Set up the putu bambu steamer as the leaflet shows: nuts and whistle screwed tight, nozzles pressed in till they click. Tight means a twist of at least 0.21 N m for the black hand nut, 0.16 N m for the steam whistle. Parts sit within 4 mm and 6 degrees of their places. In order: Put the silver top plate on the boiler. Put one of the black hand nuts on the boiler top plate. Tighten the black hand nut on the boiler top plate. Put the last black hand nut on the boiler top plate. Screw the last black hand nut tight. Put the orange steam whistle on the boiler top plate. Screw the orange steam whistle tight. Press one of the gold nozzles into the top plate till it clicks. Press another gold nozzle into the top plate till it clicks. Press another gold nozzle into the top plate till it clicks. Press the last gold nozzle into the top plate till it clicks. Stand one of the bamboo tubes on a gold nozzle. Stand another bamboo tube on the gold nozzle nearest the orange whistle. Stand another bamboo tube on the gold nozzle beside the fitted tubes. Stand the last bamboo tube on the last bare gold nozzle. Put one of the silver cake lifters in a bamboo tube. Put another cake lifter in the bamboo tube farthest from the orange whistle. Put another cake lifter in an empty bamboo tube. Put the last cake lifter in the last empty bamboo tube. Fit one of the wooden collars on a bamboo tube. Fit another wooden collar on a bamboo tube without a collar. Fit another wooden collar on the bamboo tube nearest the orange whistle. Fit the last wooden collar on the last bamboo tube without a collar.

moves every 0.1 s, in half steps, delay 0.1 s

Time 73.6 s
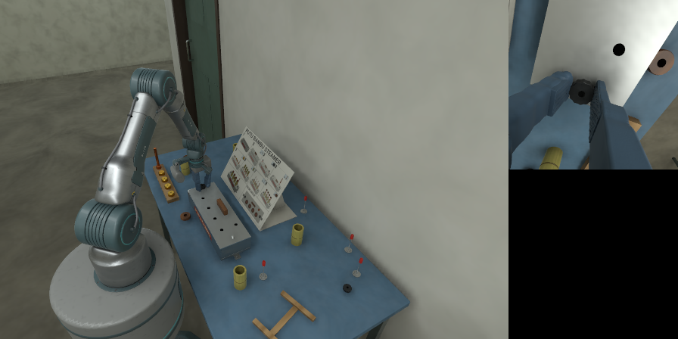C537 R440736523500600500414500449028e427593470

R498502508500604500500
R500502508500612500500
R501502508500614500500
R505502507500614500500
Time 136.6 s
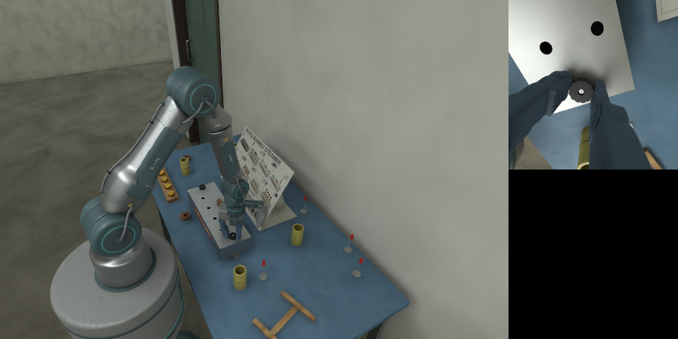C537 R485736451500600500599500485029e461580433

hold
hold
hold
R498496498
R500490498
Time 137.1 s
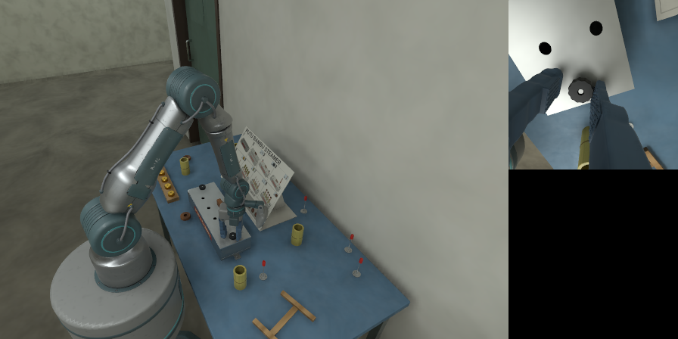C537 R485736451500600500599500484040e461580433

R502482498
R502472498
R496458503500494500500
R490438512500488500500
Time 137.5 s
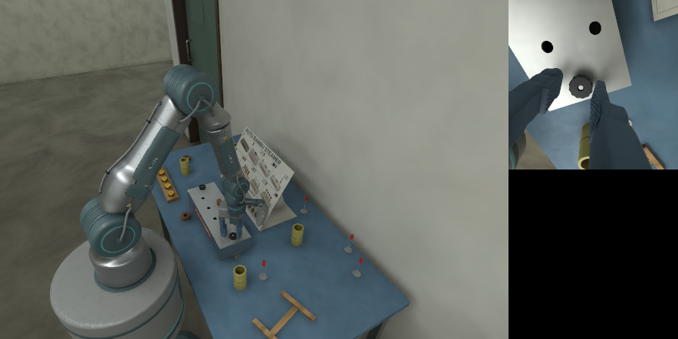C537 R485733451500600500599500485040e459578432

R475426526500474500489
R462422541500458500500
R451424555500444500500
R444430566500434502500
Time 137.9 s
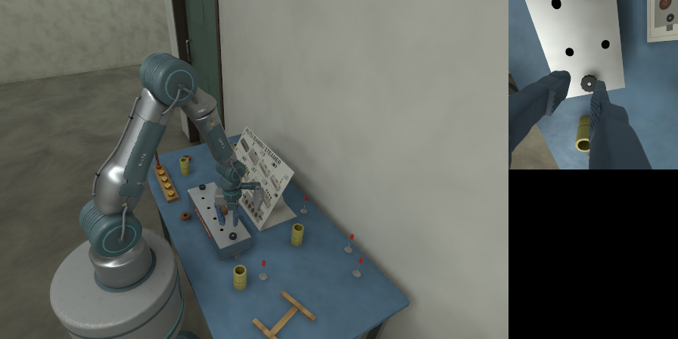C537 R481718456501600500600499503029e447569428

R437444572500428502500
R435464575499424502500
R434482576502424501500
R434494577502422501500
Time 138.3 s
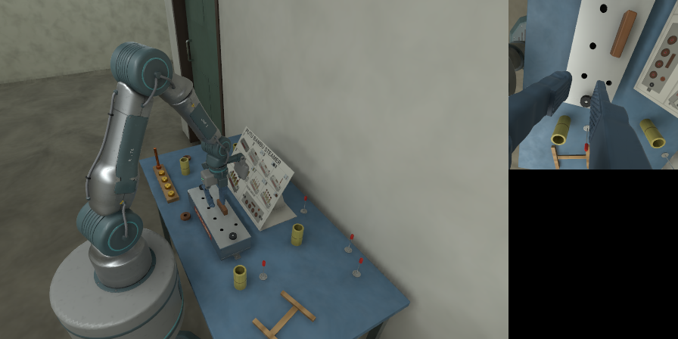C537 R468707471501600499585500553029e434564428

R433498577502422501500
R434498579501422501500
R434498578501422502500
R433498578501422502500
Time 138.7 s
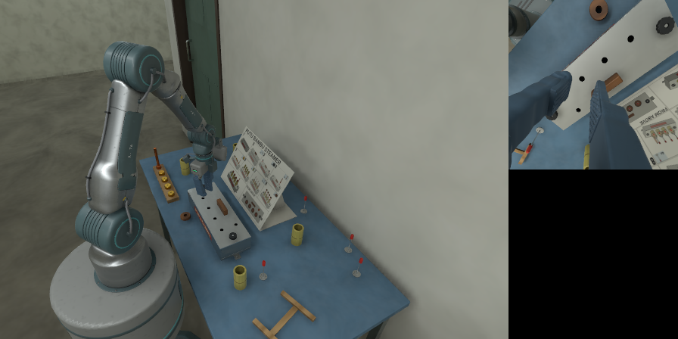C537 R454706488501600500543500590029e427566436

R434500577501422502500
R433500577502422502500
R433500577502422502500
R433498576502424502500
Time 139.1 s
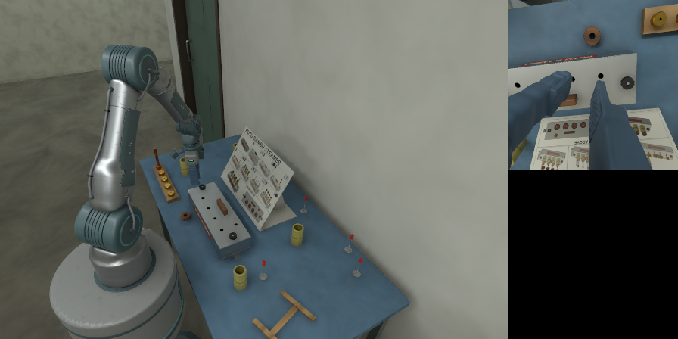C537 R440706505501600499486501599029e422570445

R434498577501424502500
R434498578502422501500
R435498577502422501500
R434498575502424501500
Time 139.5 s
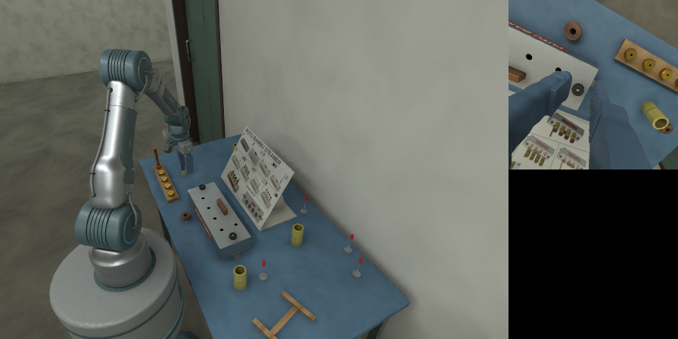C537 R426706522501600500434501575029e415575454

R435498574501424502500
R434498575501424502500
R433498576501424502500
R434498575502424501500
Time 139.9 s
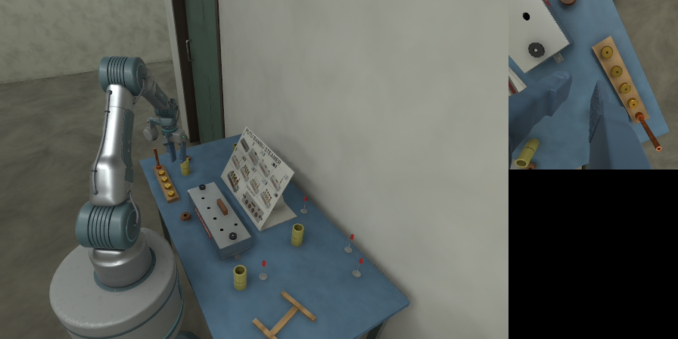C537 R412706539500600499404500528029e409583463

R433498574502422500500
R436496574502422500500
R436496575502424500500
R435498574502424501500
